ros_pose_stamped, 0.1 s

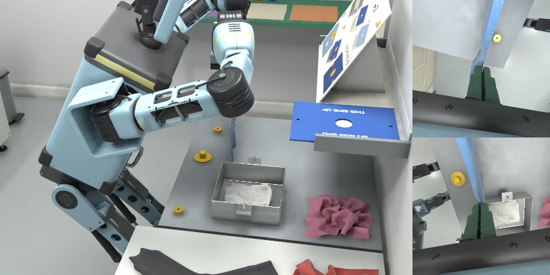R 352 21 277, 0 0 -100, 100 0 0, 2. L 348 238 275, -1 0 -100, -100 0 1, 2. Base. Camera 498 -1455 1041, -13 84 -53, 99 13 -2
right_pose: {position: {x: 0.3520, y: 0.0213, z: 0.2766}, orientation: {x: 0.708, y: 0.706, z: -0.002, w: 0.001}}
right_gripper: {position: 0.0022}
left_pose: {position: {x: 0.3484, y: 0.2376, z: 0.2746}, orientation: {x: 0.708, y: -0.707, z: -0.003, w: 0.001}}
left_gripper: {position: 0.0022}
base: {forward: 0.0000, left: 0.0000, turn_left: 0.000}

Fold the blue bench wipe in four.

right_pose: {position: {x: 0.3679, y: 0.0209, z: 0.2617}, orientation: {x: 0.711, y: 0.703, z: -0.001, w: 0.001}}
right_gripper: {position: 0.0055}
left_pose: {position: {x: 0.3638, y: 0.2381, z: 0.2597}, orientation: {x: 0.708, y: -0.706, z: -0.003, w: 0.001}}
left_gripper: {position: 0.0048}
